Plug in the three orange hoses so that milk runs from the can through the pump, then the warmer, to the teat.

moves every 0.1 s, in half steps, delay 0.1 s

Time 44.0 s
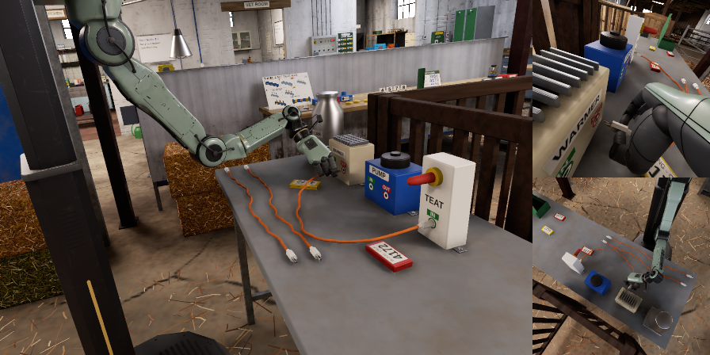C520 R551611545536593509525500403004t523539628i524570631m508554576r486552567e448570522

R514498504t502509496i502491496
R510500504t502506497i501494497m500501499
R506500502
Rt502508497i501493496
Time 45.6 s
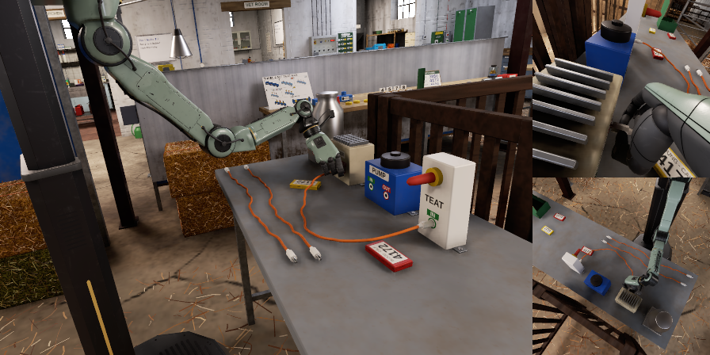C520 R556611548531592524515520403002t520541628i525570630m508554576r487551568e456565521

R513498509480498494500
R511500512468500491500
R511500512466500490500
R511500509464498489500
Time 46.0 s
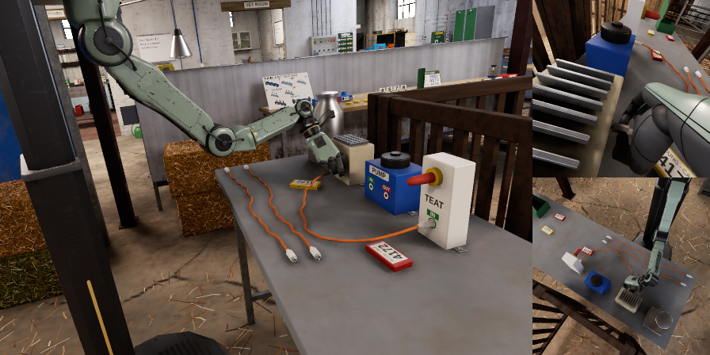C520 R557611548535593511515506401002t520541628i525570630m508554576r487551568e456563526

R509500508463498491500
R508500510463498491500
R506500509470498491500
R507498507494500498500
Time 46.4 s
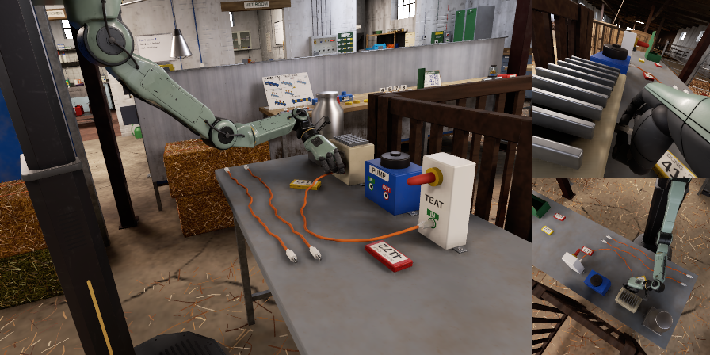C520 R557611547542590487515479403002t520541628i525570630m508554576r487551568e457559533

R508498505520500506500
R510498504532498509500
R510498504534498510500
R508498505522498507500
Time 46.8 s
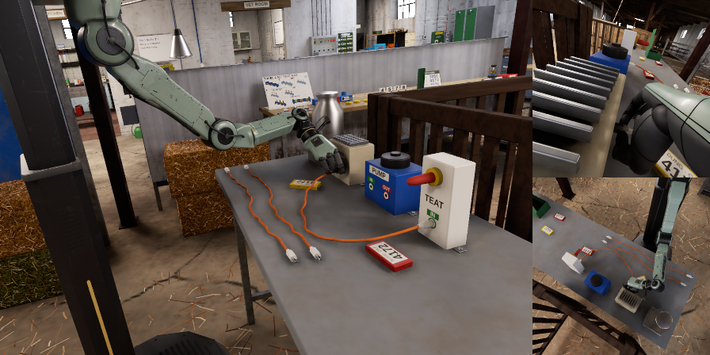C520 R557611547538592500515493401002t520541628i525569630m508554576r487551568e456562528

hold
hold
R505498503500500500500t504519490i504481489
R503498499t501507497i501493497
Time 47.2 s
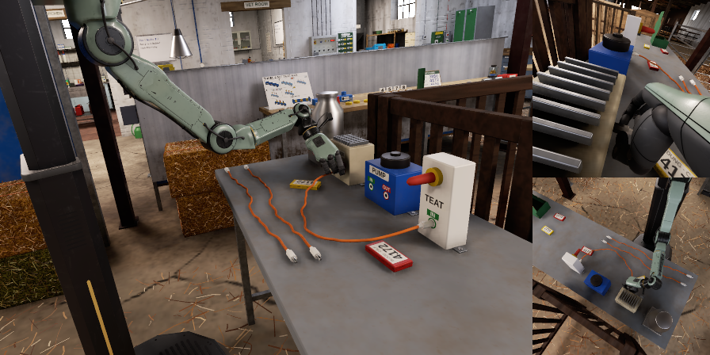C520 R557611548537593506516500401002t520541628i525570630m508554576r487551568e456563527

Rt500500499i501500500
R500500500t500500499
R492502497501494498500t501500500i500500499
R481502493501488498500t501500500i500500499
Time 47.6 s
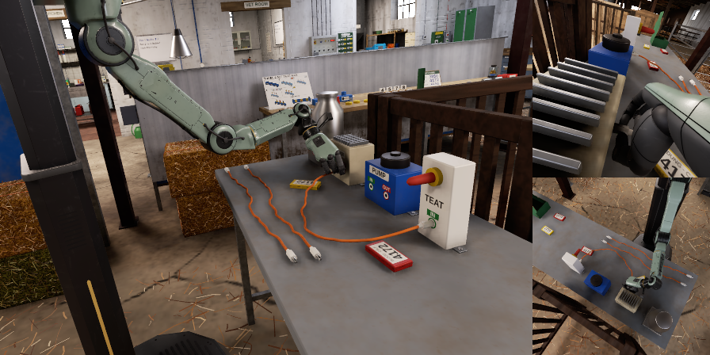C520 R557610547537593506516500401005t519538628i525571631m508554576r487551568e454564526

R470504491500484496500t500498500i499502500
R469504490500482496500t499496499i499504500
R479502492500488496500
Rt501500500i500503500m500499506r500498505
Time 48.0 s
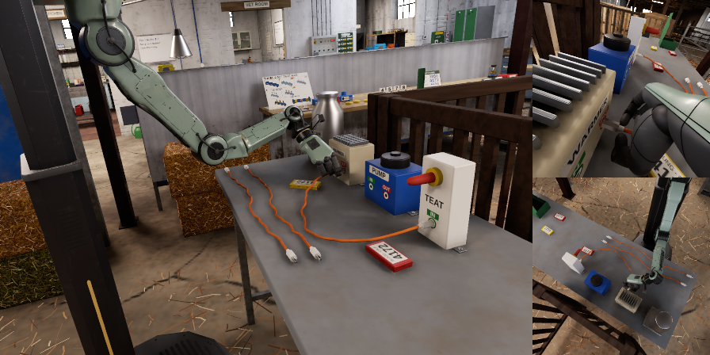C520 R551611546539592511528500404010t519535628i524574631m508554576r487551568e445572520

R502502501500500500500t502502501m500498509r500499506
Rt502502501m500498509r500499506
R498498499t501498500i499503500m500500507r500499507
R492484497t501496500i499504500
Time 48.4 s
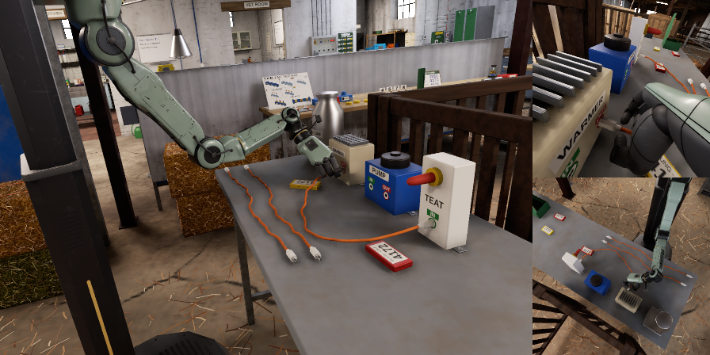C520 R551611546539591512528500404009t521536629i524576631m508551585r487550574e445572520

R483472496502498497500m500501503r500499504
R473458502506490490500
R462450504511484483500
R452456512512478481500
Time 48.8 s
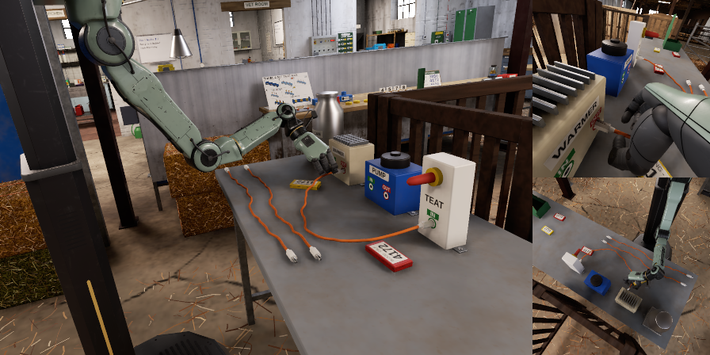C520 R547604546543589517533502406015t522533629i523580631m508552589r487548579e438577516

R447472520512474481500
R444486528512470481500
R441494533511468483500
R439500537510468488500
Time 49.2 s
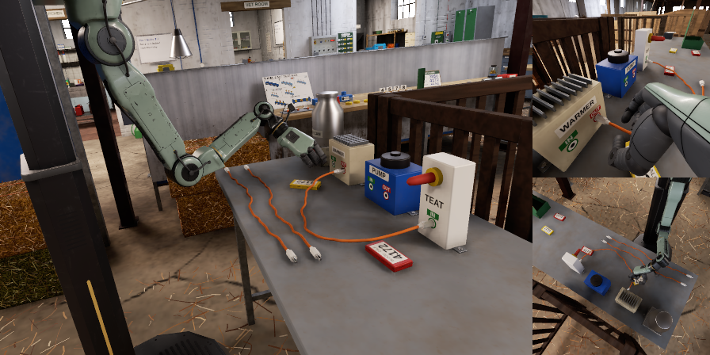C520 R535598551549580534552504415015t522532629i523580631m508552589r487548579e422585507

R438504538509466489500
R436506540506464490500
R436506540505464492500
R435506542506464494500
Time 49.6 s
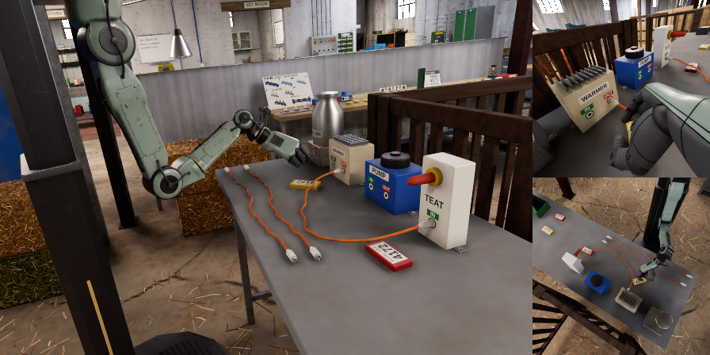C520 R521598561545574550572503431015t522532629i523580631m508552589r487548579e408588497

R434506543503464495500
R434506543500464496500
R434506543499464497500
R436508545497464498500
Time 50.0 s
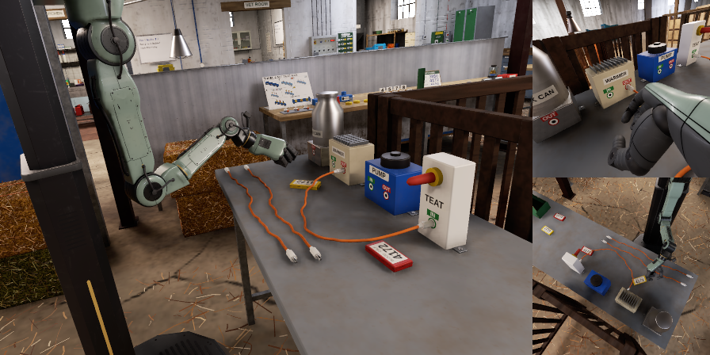C520 R506599571532572562588500453015t522532629i523580631m508552589r487548579e400589490

R438510546494464498500
R439512547491464499500
R441514548489464502500
R444516547486464503500
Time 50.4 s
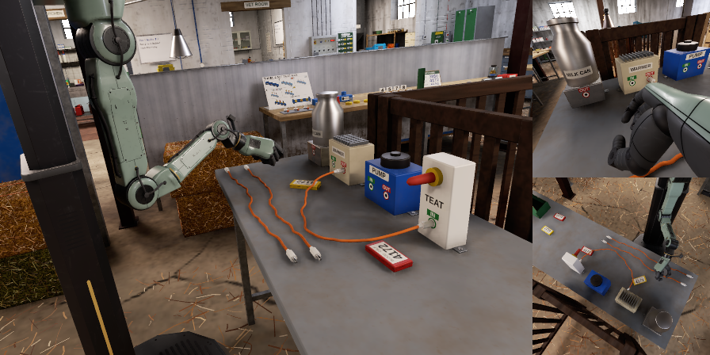C520 R491601581516575564598497479015t522532629i523580631m508552589r487548579e397589487

R449518546485466502500
R455520545482470503500
R459520542479472503500
R463520540477472502500
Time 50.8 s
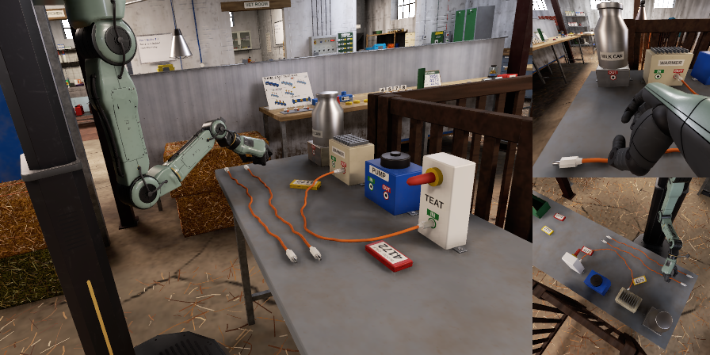C520 R479606591500583555600497503015t522532629i523580631m508552589r487548579e400589490

R467520536477474502500
R477514525481480500500
R485508516488488500500
R493504507494494501500
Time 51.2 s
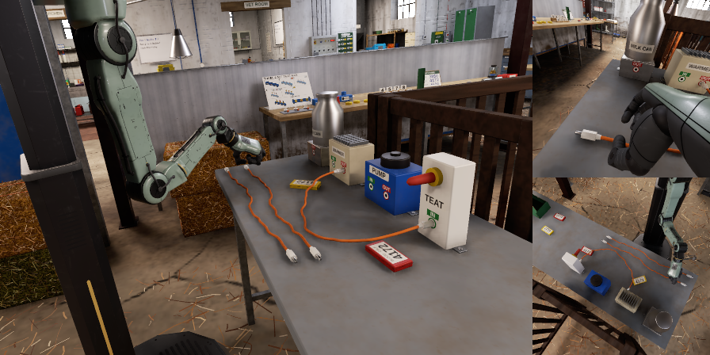C520 R473610597492591541598499520015t522532629i523580631m508552589r487548579e403588496

hold
R500500500
hold
R499500502
R496506514500496500500
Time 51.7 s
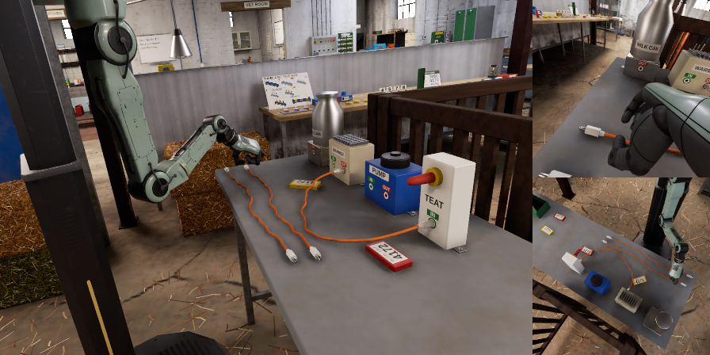C520 R472610597491591540598500522015t522532629i523580631m508552589r487548579e404588496

R492512531500492500500
R488522549500488500500
R484530559500486500500
R487536546500490500500
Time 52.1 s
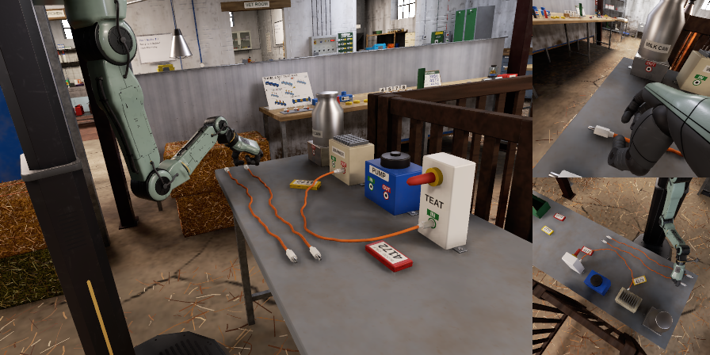C520 R470614606488591539596500529015t522532629i523580631m508552589r487548579e406588501

R493540522500494500500
R498530506
R501518498
R501510498
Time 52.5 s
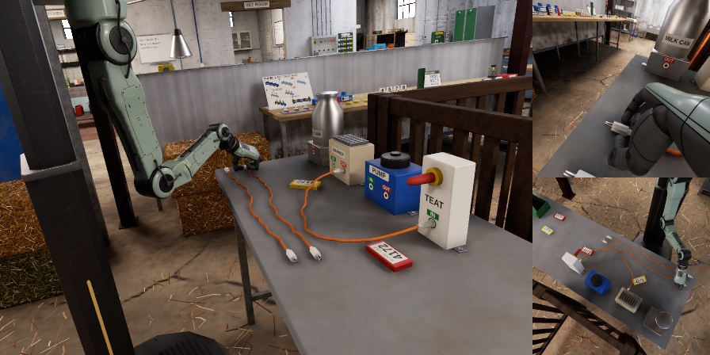C520 R468621610486592538594501533015t522532629i523580631m508552589r487548579e406588502

Ri500501500
hold
hold
R498504499t499502500i500498500
Rt499505500i500496500
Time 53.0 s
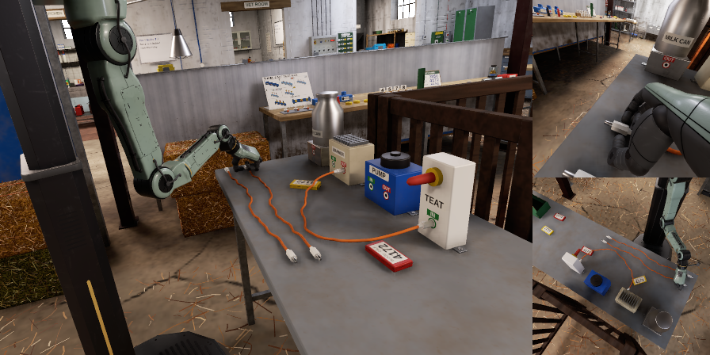C520 R468621610486591538595500533015t523533628i523580630m508552589r487548579e406588502

R500504500
Ri501496501
Ri501496501
Rt500501501i501495501
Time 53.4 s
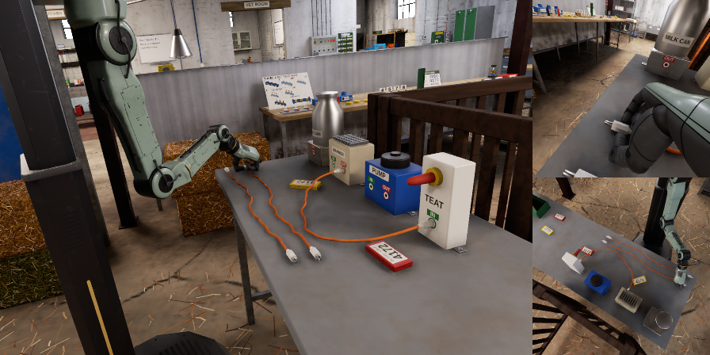C520 R468621610486591538595500533008t522537628i524575630m508552589r487548579e406588502

Rt500502501i500495500
Rt500503501i500498500
Rt500503498i500496497
Rt501513493i502487492m500500497r500501497
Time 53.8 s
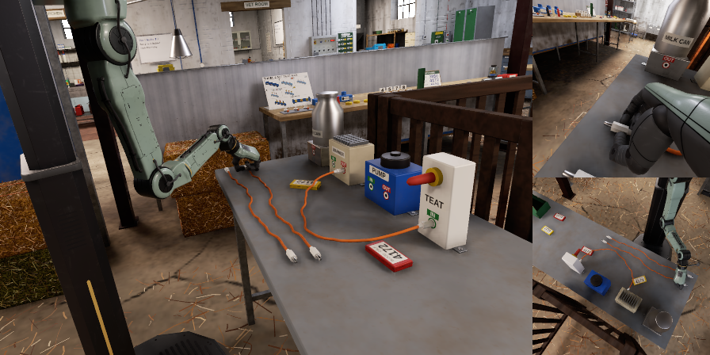C520 R468621610486591538595500533005t523538629i524572631m508552589r487548579e406588502

Rt502521488i504479486m500500496r500500496
Rt503523488i505478486
Rt503523488i505477486m500500496r500500497
R501496498t503520491i504480489m500500496r500500497
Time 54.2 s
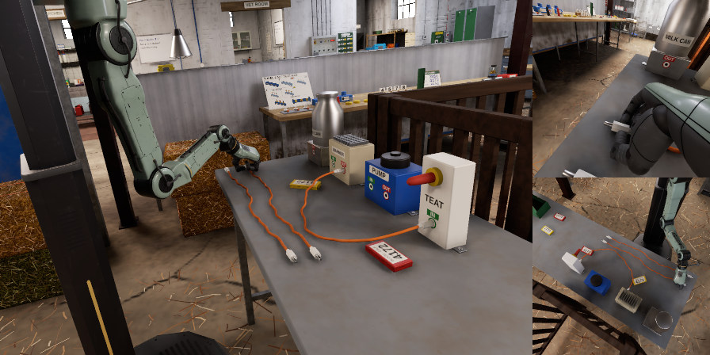C520 R468622610486591538595501533002t522540627i525570629m508552585r487548576e406588502

R504488498503502499500t502518492i503482491m500500496r500500497
R508474495507506500500t502516493i503484492m500500496r500501497
R511458490513512501500t502512495i502487494m500500496r500501497
R516448486519518503500t502508497i499491496m500500496r500501497
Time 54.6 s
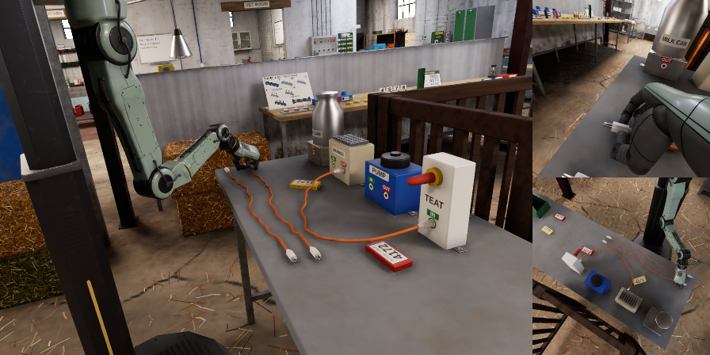C520 R469618610488590542596499529002t521540628i528570630m508553580r487549572e406588500

R519448481521522504500t503505498i498493497m500500497r500501497
R524454477522526502500m500501497r500501497
R529458473522530502500t502507497i501493496
R535466468519530503500m500501499r499502499
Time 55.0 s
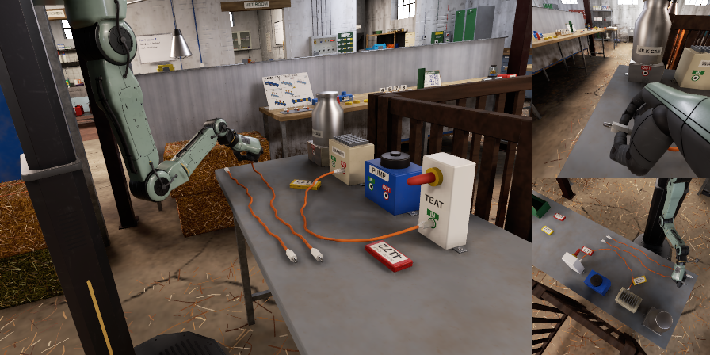C520 R475606606495581558599498511004t523539628i525570631m508553576r487551568e403588496

R541472462516532501500i501494497
R543480459513534501500t501507498r500501500
R545488455512534500500t501508497i501492496
R547492452507536500500t501510496i501491495
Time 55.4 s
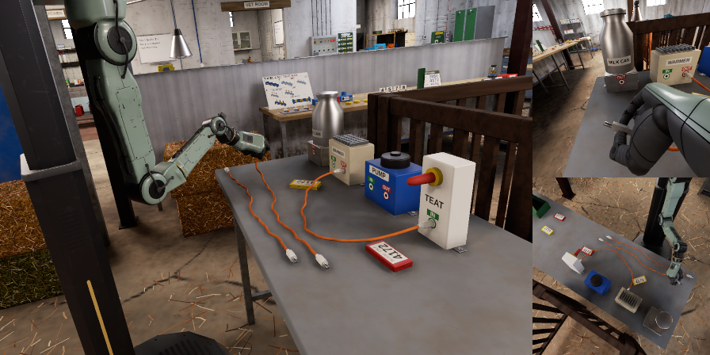C520 R484600598509574567599500486004t523539628i524570631m508554575r486552567e402589493

R547496452506536502500t501512495i502489494
R549498453503536502500t502513494i503488493
R550502451501536503500t502514493i503487492
R549502453501538503500t502515493i502486492
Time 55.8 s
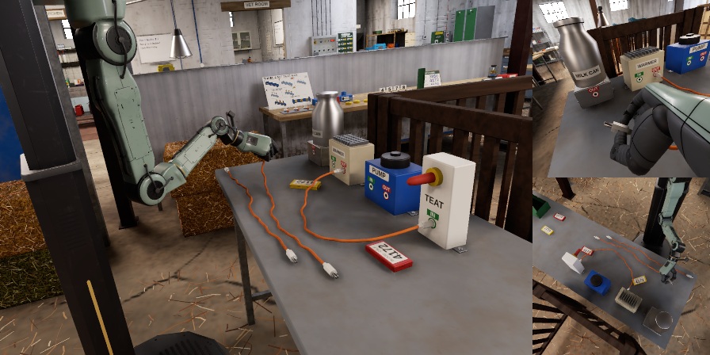C520 R496599587526571565592503460004t522539628i525570630m508554575r486552567e403589494

R549502453500538504500
R549502453497536505500
R548502455495536504500
R547502456494536506500
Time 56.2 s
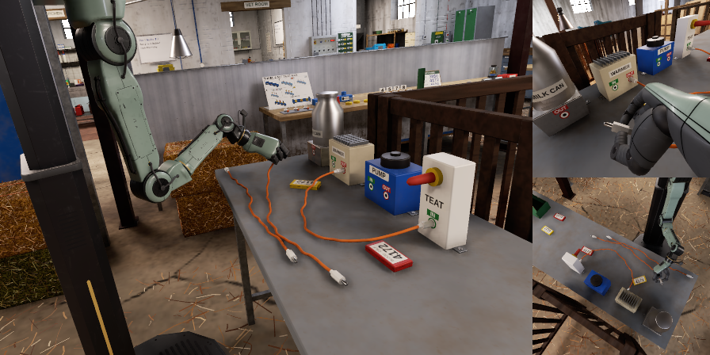C520 R507600576541572556577505436003t522540627i524570630m508554575r486552567e407588499

R549502457492536509500
R550504463491534511500
R549506467488532511500
R549510472487532513500
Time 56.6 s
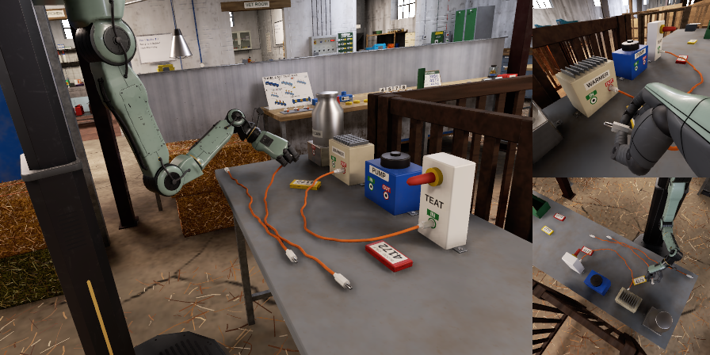C520 R518601566549578539557506418003t522540627i524570630m508554575r486552567e417585508

R548514481488530516500
R548516488485528519500
R544518497485526519500
R536516504488520516500
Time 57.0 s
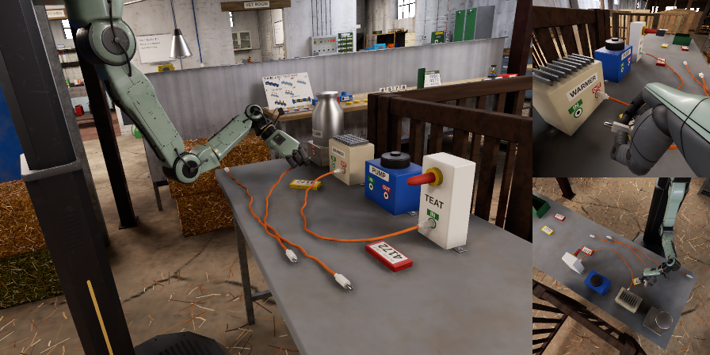C520 R529605561545587520537503407003t522540627i524570630m508554575r486552567e431578520

R523512505491512513500
R511506502495506508500
Rt503512495i503488494
Rt503511496i502489495
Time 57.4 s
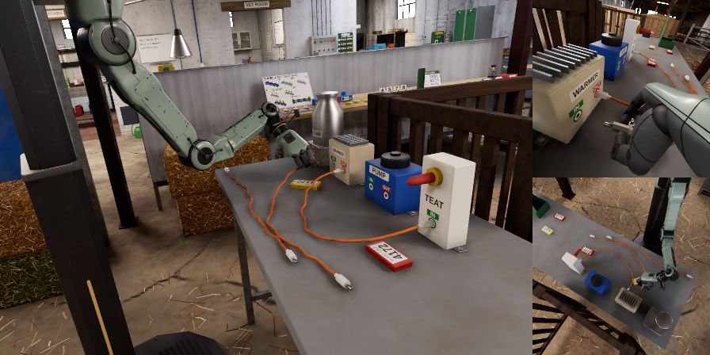C520 R533607562539591511529500404003t522540627i524570630m508554575r486552567e437574525

Rt502506498i501493497r500500499
Rt501505498i500494497
hold
Rr500500501
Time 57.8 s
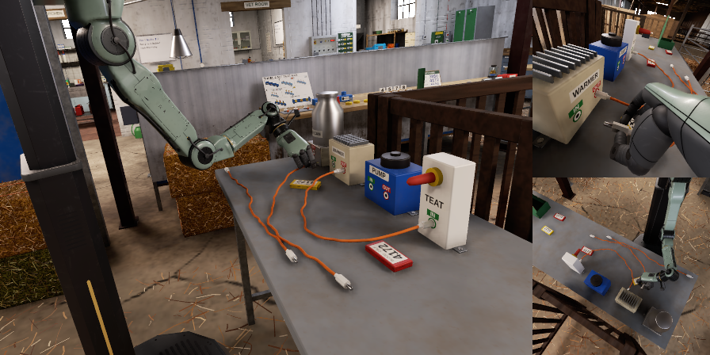C520 R533607561539591512529500404004t522539628i524570631m508554575r486552566e437574525

R503500502500502500500
R516504505501506503500
R530510509498508506500
R543514511497510508500t501507498
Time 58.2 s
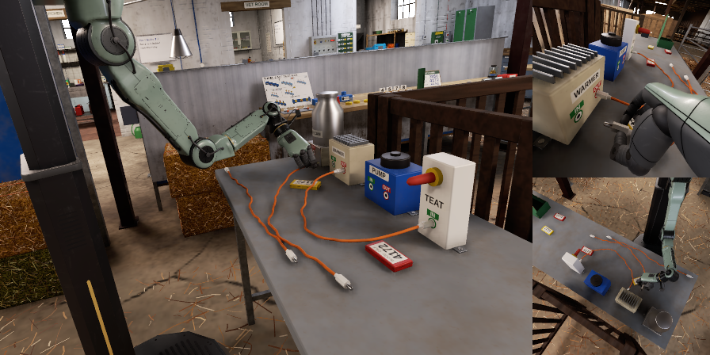C520 R535608562538592511526500403004t522539628i524570631m508554575r486552567e441571528

R547516511497510508500
R540510511500506504500t502509497i502492496
R531502510499502502500t502510496i502490495
R523498505500502500500t502512495i502489494
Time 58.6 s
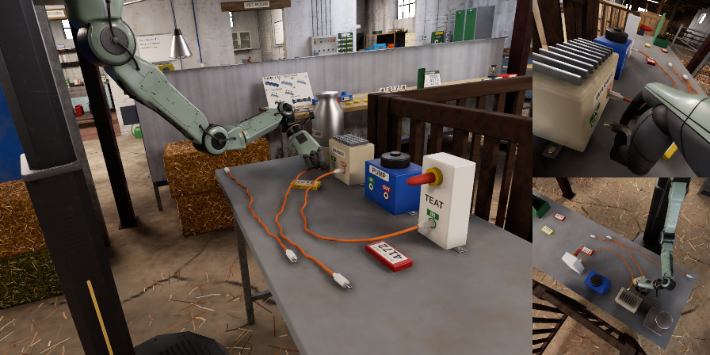C520 R545611565534594507520500402004t522539628i525570631m508554575r486552567e451563534

R517498504t503513494i502487493
R514500504t503510496i502490495
R510500504t502505498i501494497r500500499
hold
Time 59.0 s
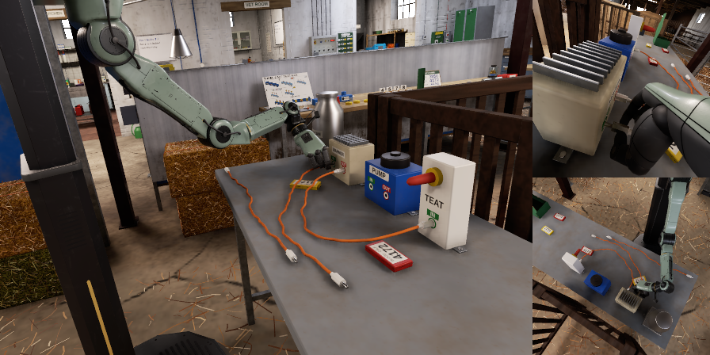C520 R548611566534594507520500402004t522539628i525570631m508554575r486552567e453560535

R502498501t502506498
Rt502509497i502492496r500500501
Rt501507497i501493496
R504500500t502511495i502489494m500500501
